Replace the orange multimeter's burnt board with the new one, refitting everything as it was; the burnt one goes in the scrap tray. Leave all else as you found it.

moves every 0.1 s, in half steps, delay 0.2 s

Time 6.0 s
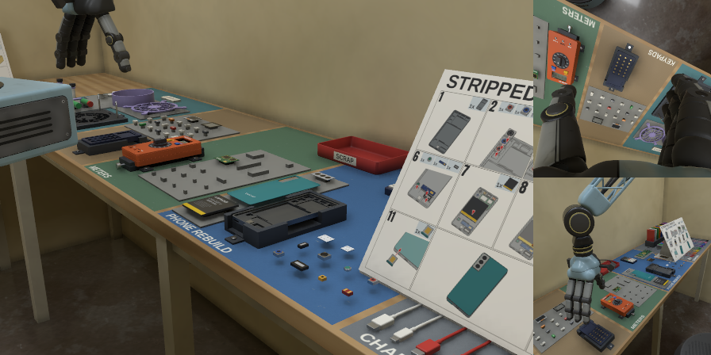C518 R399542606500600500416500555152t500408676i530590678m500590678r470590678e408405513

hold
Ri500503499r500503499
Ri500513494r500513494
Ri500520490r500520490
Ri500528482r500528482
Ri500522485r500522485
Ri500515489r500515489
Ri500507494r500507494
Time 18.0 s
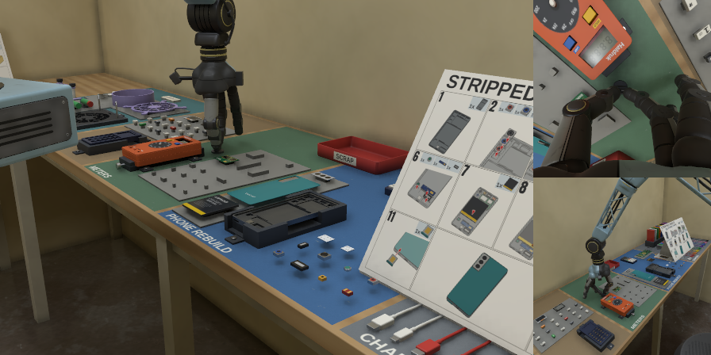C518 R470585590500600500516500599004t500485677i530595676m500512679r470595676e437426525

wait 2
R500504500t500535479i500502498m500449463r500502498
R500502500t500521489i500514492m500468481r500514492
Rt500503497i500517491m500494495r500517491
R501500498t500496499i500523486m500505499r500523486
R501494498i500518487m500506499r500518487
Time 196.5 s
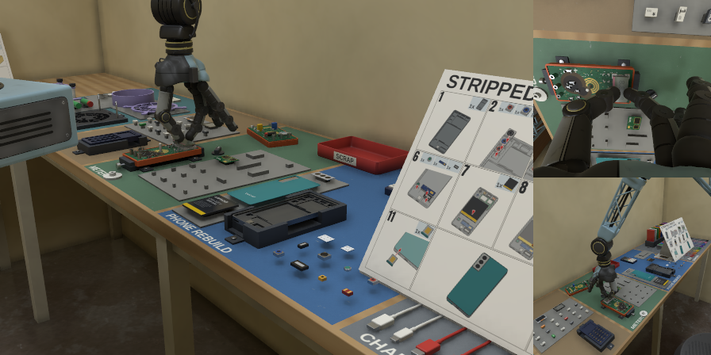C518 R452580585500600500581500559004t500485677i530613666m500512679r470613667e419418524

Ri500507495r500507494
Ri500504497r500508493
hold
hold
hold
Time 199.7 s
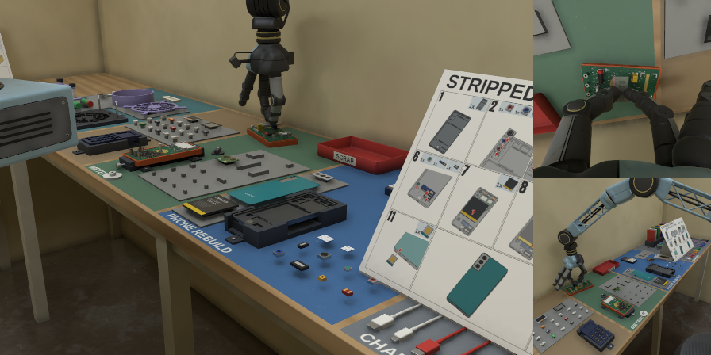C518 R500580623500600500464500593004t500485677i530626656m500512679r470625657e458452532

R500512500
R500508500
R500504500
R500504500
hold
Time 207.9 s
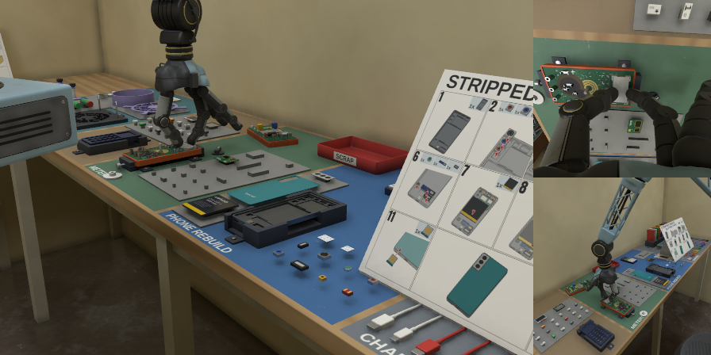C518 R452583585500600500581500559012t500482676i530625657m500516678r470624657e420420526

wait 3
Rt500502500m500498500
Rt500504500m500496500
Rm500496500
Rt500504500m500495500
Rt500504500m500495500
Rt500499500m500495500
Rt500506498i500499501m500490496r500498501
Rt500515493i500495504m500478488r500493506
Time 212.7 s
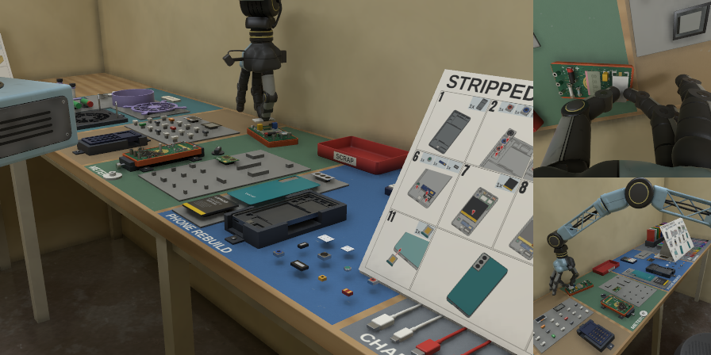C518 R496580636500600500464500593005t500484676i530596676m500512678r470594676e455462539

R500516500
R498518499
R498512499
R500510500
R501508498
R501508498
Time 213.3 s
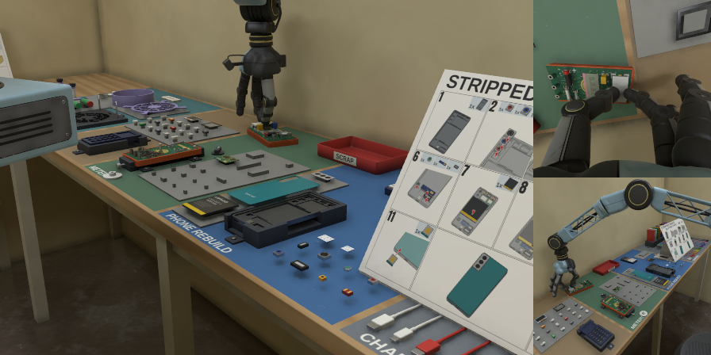C518 R495583636500600500464500593005t500484676i530596676m500512678r470594676e455464539

R501510498
R500512500
hold
R501512498
hold
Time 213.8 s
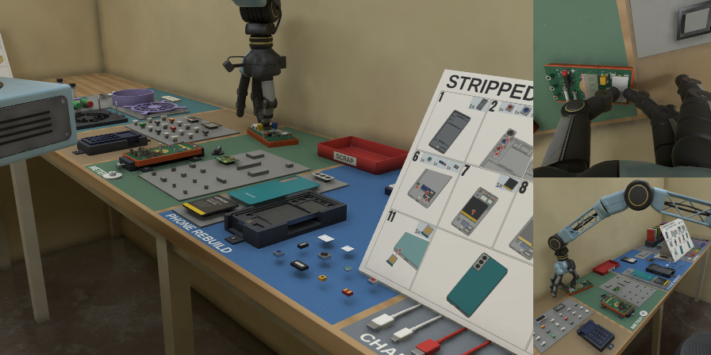C518 R496583636500600501464499593005t500484676i530596676m500512678r470594676e455464539

hold
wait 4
R501506498496500500500
R501500498
R499494502496500498500
R499484502497500497500
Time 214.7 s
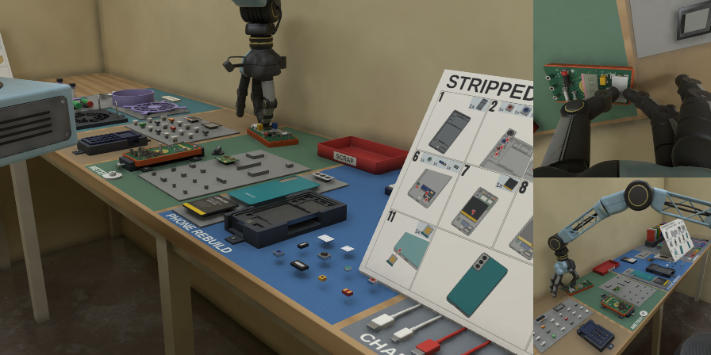C518 R496584636500600500464500593005t500483676i530596676m500511678r470594676e455465540

hold
R500498500
hold
hold
hold
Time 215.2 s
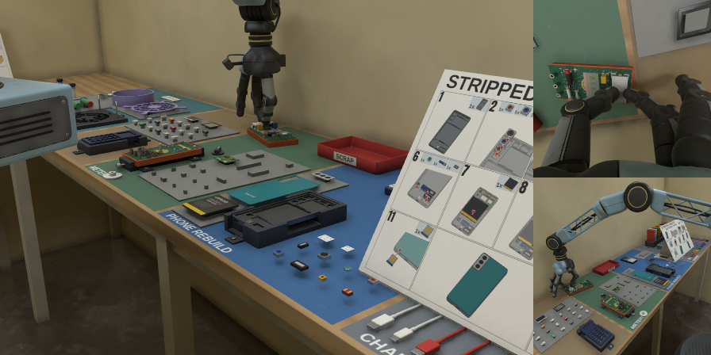C518 R496582636501600498464502593005t500483676i530596676m500511678r470594676e454465540

hold
R500502500
R500504500
R500506500
R500506500
R500508500
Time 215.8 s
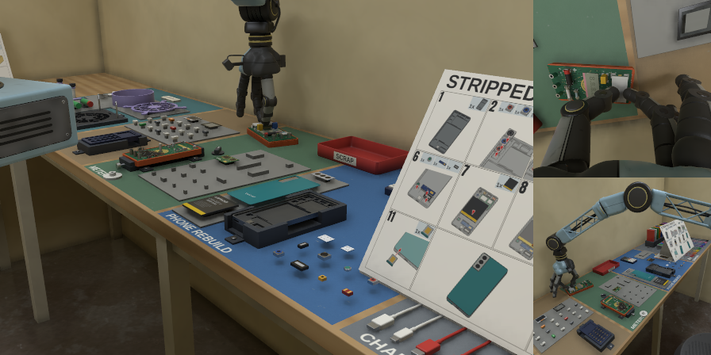C518 R496583636501600498464502593005t500483676i530596676m500511678r470594676e454466540

R500508500
R500506500
hold
R500502500
hold
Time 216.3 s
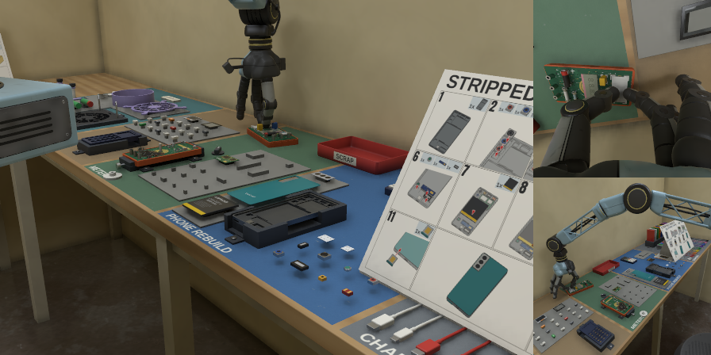C518 R496585636501600498464502593005t500483676i530596676m500511678r470594676e454467541

hold
hold
hold
hold
hold
hold
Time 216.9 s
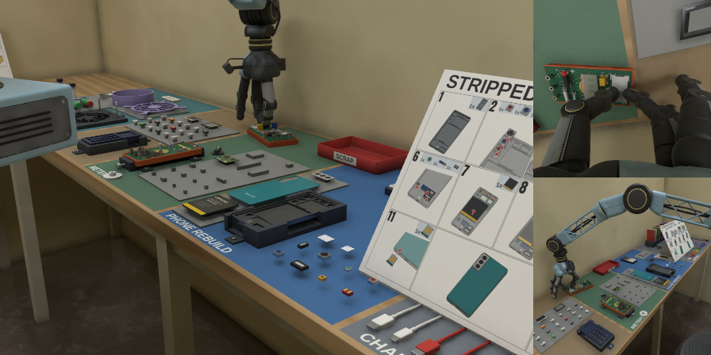C518 R496585636501600498464502593005t500483676i530596676m500511678r470594676e454467541

hold
hold
hold
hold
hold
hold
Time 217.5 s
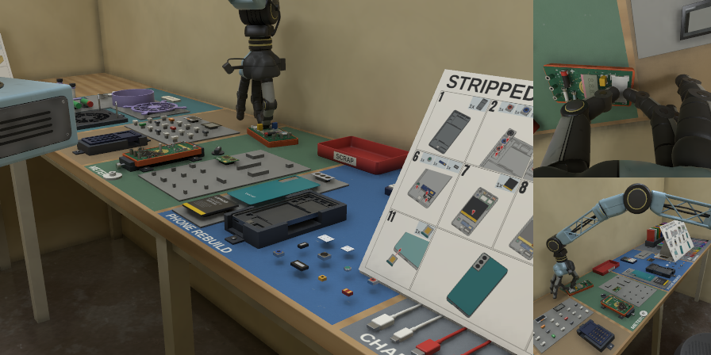C518 R496585636501600498464502593005t500483676i530596676m500511678r470594676e454467541

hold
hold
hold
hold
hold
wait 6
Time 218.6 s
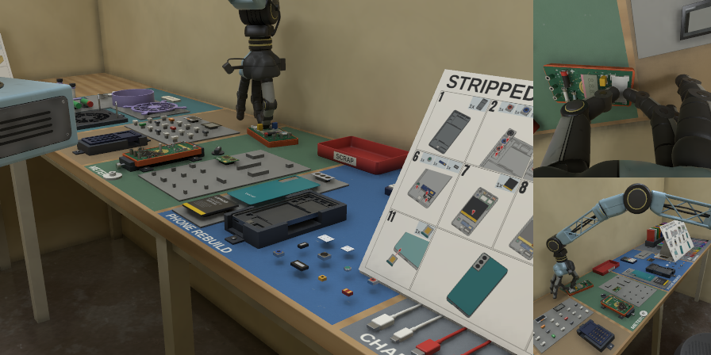C518 R496585636501600498464502593005t500483676i530596676m500511678r470594676e454467541

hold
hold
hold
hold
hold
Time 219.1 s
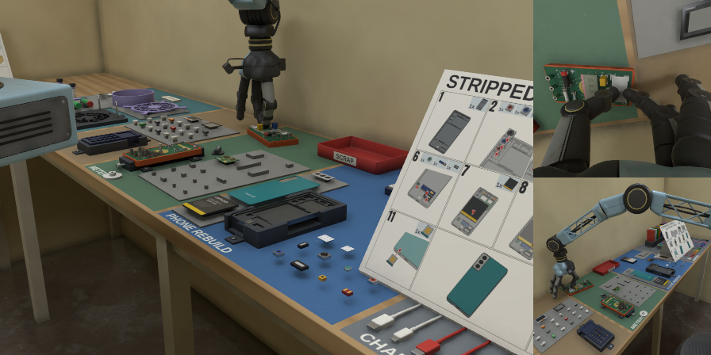C518 R496585636501600498464502593005t500483676i530596676m500511678r470594676e454467541

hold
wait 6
R500498500i500499500
Rt500519491i500505497m500474486r500507497
Rt500508497i500517491m500490495r500516491
R500496500t500499500i500522486m500503500r500522487
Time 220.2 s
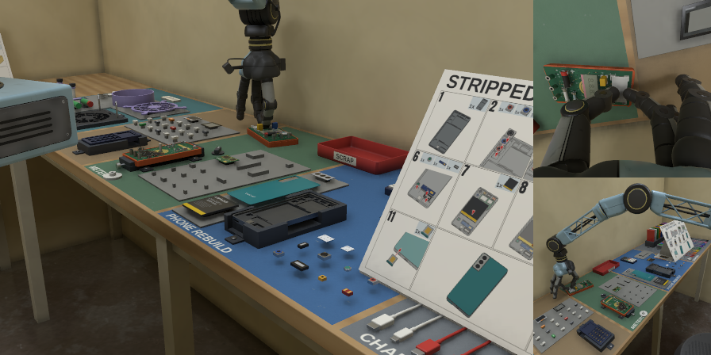C518 R496585636501600498464502593005t500483676i530595676m500511678r470594676e454467541

R500488500t500498500i500521485m500506500
R501476498t500497500i500513489m500506501r500513491
R503460493i500512490r500510492
R505450483t500499500m500501500
R516464457502500501500i500505496
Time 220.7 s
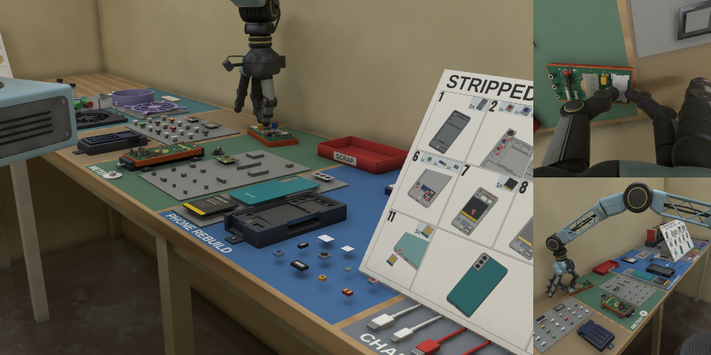C518 R496582636501600498464502593010t500482676i530616664m500516678r470617663e454465540

R525488437504500502500i500502498
R524512439
R515522461
R505526483
R502520494
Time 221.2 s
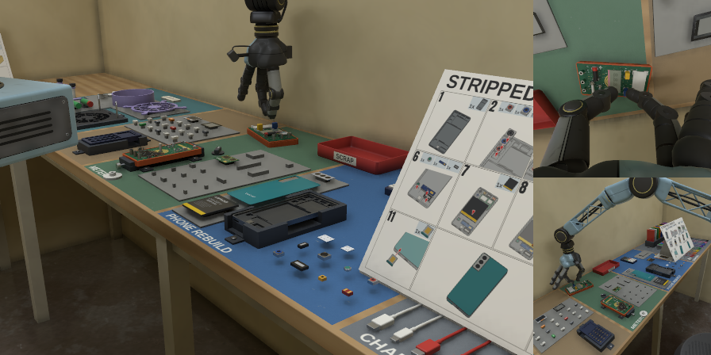C518 R500576625500600500464500593012t500481676i530624657m500517678r470624657e457452533

hold
R500502500
hold
hold
hold
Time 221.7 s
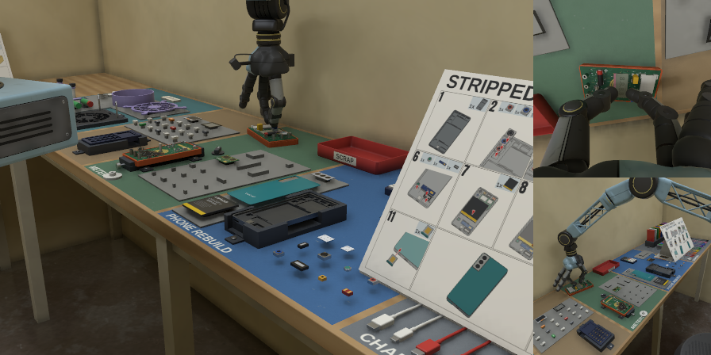C518 R501580623500600499464501593012t500481676i530625657m500517678r470624657e458453533

R500508500502500501500
R500516500
R500518500
R500514500
R500508500
R500506500
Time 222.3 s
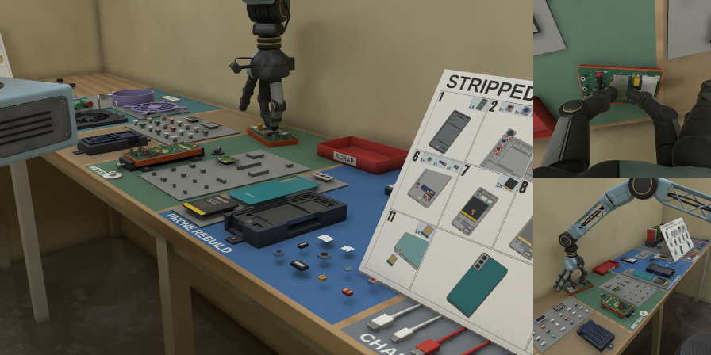C518 R501583623500600500464500593012t500481676i530625657m500517678r470624657e459454533

R500506500
hold
R500502500
hold
hold
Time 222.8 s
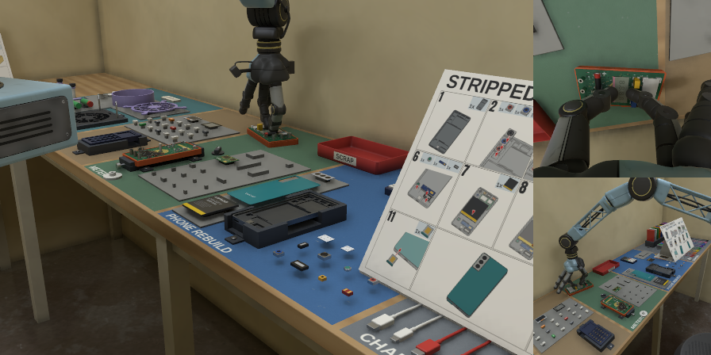C518 R501585623500600500464500593012t500481676i530625657m500517678r470624657e459455533

hold
hold
hold
hold
hold
hold
hold
hold
hold
hold
hold
hold
Rt500499500
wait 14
Rt500500501
hold
hold
hold
Rt500499500
hold
hold
hold
hold
hold
Rt500501500
Rt500504500m500496500
Rt500505500
Rt500505500m500496500
Rt500505500m500495500
Rt500505500m500499500
Rt500501499m500498499
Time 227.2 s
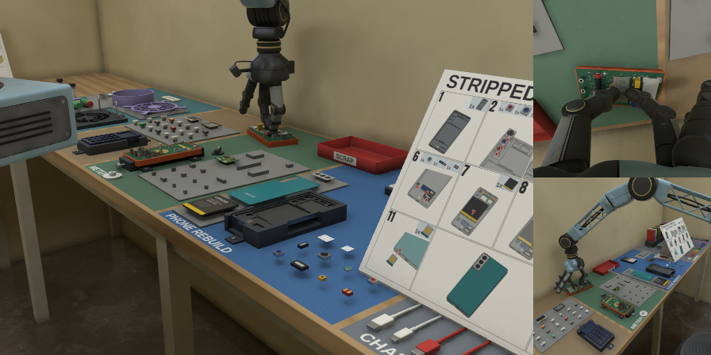C518 R501585623500600500464500593006t500485676i530625657m500514678r470624657e459455533

Rt500510495i500496504m500484493r500497503
Rt500518491i500493506m500471485r500493506
Rt500523488i500493506m500464480
Ri500492506r500492506
R500500500i500492506r500492506
R500496500i500492506r500492506
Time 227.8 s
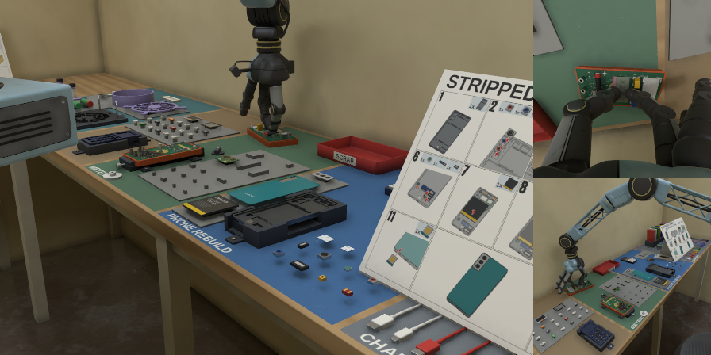C518 R501585623500600500464500593005t500486676i530619662m500514678r470618662e459455533

R500492500i500492505r500492505
R501488498i500492505r500492505
Ri500492505r500492505
R500496500i500492505r500492505
Rr500493504
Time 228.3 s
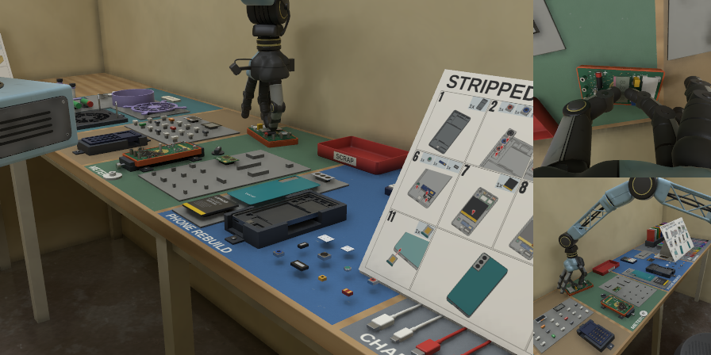C518 R501583623500600500464500593005t500486676i530607670m500514678r470606670e459454533

hold
Ri500505497r500504497
Ri500512493r500514492
Ri500513492
Ri500512492r500513491
